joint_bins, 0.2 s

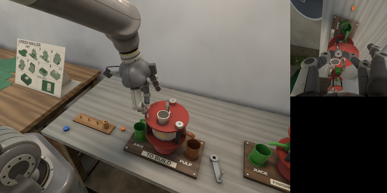R joints -10 -7 -19 126 -29 61 -46, 446 -106 267, 13 -15 -98, 89 45 5, 22, tips 0 -24 176, 30 95 176, 0 21 178, -30 95 176. Torso joints 703. Base. Camera 96 -404 658, 60 51 -61, 63 -78 -3

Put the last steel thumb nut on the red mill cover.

129 131 126 127 130 125 119 12 128 128 128 128 128 128 128 128 128 128 128 128 128 128 128 128
